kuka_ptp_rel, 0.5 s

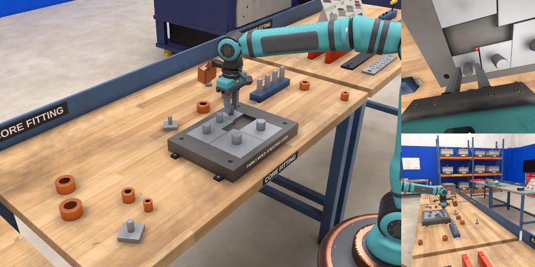R joints -17 2 101 0 77 17, 647 176 932, 0 0 -100, 1 100 0, 31. Camera -150 1231 1619, 57 -64 -51, -75 -66 -2

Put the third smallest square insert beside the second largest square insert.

PTP_REL {A1 -6.72, A2 0.41, A3 -4.77, A4 -0.08, A5 4.34, A6 2.67}
GRIP(38.0)
